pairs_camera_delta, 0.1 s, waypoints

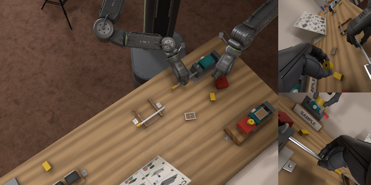R 218 -57 1209, 17 64 75, 48 61 -63, 6, tips 13 28 105, 21 46 106, 5 48 105, -9 36 47, -18 35 43. L 347 -84 1117, -3 49 87, 56 -71 42, 17, tips 13 -25 105, 21 -55 105, 5 -55 105, -8 -36 47, -18 -35 43. Base. Camera 1955, 0 -39 -92

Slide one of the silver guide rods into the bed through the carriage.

R: position x=+34 y=-23 z=+9 grip=-6 thumb thumb_x=+3 thumb_y=+11 thumb_z=-3 index index_x=-1 index_y=-5 index_z=-2 middle middle_x=+1 middle_y=-3 middle_z=-1 ring ring_x=+0 ring_y=+0 ring_z=+0 little little_x=+1 little_y=-1 little_z=+1 | L: position x=+0 y=+0 z=+0 rotation rx=-0.4 ry=-0.1 rz=+0.0 grip=-14 thumb thumb_x=+3 thumb_y=-14 thumb_z=-5 index index_x=-2 index_y=+8 index_z=-3 middle middle_x=+0 middle_y=+4 middle_z=-1 ring ring_x=+0 ring_y=+2 ring_z=+1 little little_x=+1 little_y=+1 little_z=+1 | base forward=+0 left=+0 turn_left=+0.0
